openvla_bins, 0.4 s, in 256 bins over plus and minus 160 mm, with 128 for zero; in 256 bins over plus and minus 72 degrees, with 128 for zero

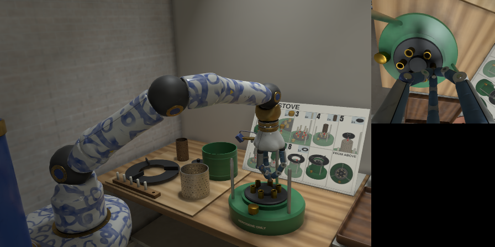R 263 157 978, 11 95 30, 82 -26 51, 4, tips 0 -9 146, 9 6 146, -9 6 146. Base. Camera 559, -7 -96 -27

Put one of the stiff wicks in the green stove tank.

128 130 129 128 128 128 25 128 119 131 139 134 132 117 134 132 128 128 128
